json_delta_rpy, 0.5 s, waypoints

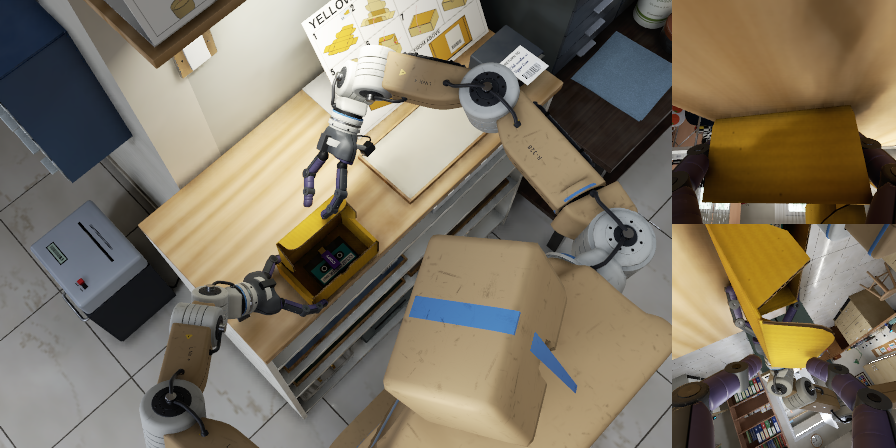R 470 -85 182, -29 77 -57, -89 1 46, 39, tips 0 -28 146, 0 28 147. L 430 3 21, -16 -77 -62, 98 -20 0, 102, tips 0 61 146, 0 -58 146. Base. Camera -8 224 1347, 33 -24 -91, -69 -72 -6

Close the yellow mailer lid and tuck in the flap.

{"right": {"position": {"x": -45.0, "y": 4.1, "z": -38.2}, "rotation": {"roll": -0.6, "pitch": -22.9, "yaw": -0.1}, "index": {"index_x": 0.0, "index_y": 0.1, "index_z": -0.1}}, "left": {"position": {"x": -0.3, "y": -0.6, "z": 0.4}, "grip": 0.69, "thumb": {"thumb_x": 0.0, "thumb_y": -11.1, "thumb_z": 1.0}, "index": {"index_x": 0.0, "index_y": 14.5, "index_z": 1.0}}}
